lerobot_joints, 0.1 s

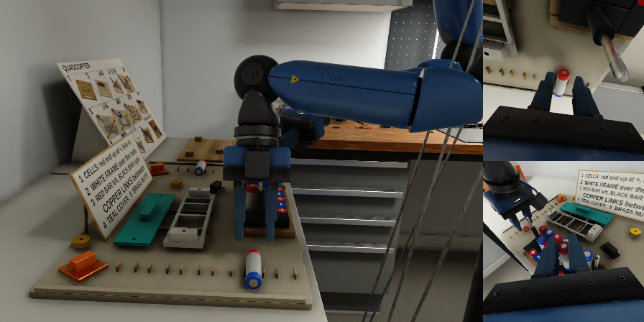R joints -8 -28 105 73 -37 96, 391 -43 123, 66 67 -34, 71 -70 0, 20. L joints -18 0 94 -19 -100 106, 418 182 55, 0 34 -94, -100 0 0, 33. Torso joints 828. Base. Camera 430 685 312, 2 -96 -29, -100 -3 3
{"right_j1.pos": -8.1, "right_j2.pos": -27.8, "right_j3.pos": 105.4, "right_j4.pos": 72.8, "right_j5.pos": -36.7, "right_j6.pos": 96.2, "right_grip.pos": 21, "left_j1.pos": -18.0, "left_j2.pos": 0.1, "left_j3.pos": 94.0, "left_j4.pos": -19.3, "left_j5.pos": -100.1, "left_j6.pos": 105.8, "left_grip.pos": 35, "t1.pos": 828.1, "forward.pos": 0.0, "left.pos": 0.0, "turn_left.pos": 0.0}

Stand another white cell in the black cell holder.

{"right_j1.pos": -8.2, "right_j2.pos": -27.5, "right_j3.pos": 104.5, "right_j4.pos": 73.6, "right_j5.pos": -36.5, "right_j6.pos": 95.3, "right_grip.pos": 0, "left_j1.pos": -18.0, "left_j2.pos": 0.1, "left_j3.pos": 92.9, "left_j4.pos": -19.2, "left_j5.pos": -99.2, "left_j6.pos": 106.1, "left_grip.pos": 35, "t1.pos": 828.1, "forward.pos": 0.0, "left.pos": 0.0, "turn_left.pos": 0.0}
